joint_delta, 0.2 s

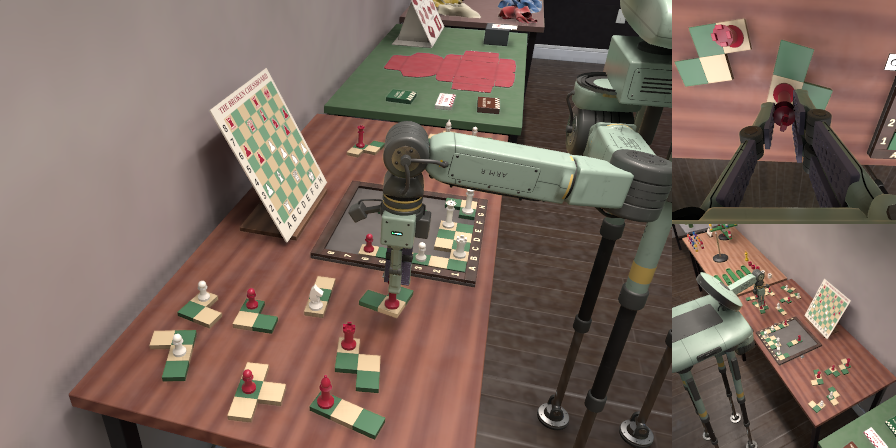R joints -94 98 83 88 82 98 7, 586 427 118, 0 0 -100, -2 -100 0, 17. Torso joints 618. Base. Camera 512 1240 731, 19 -83 -53, -97 -22 1

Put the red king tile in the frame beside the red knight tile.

R502503496509496503501483 B500500500
